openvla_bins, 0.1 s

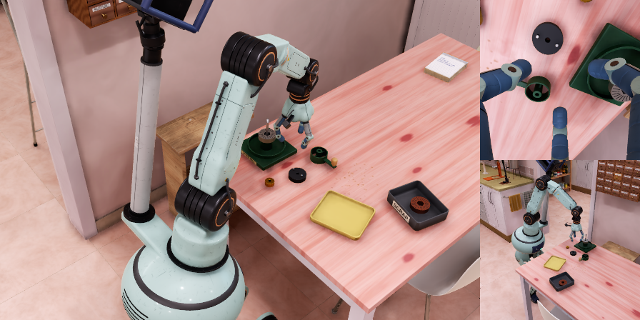R 171 -70 1815, -1 74 68, -55 -57 61, 65, tips 0 -41 146, 35 20 146, -36 20 147. Base. Camera 2056, 0 -74 -67

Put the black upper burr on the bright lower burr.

131 142 135 128 128 128 119 128 128 128 128 128 128 128 128 128 128 128 128
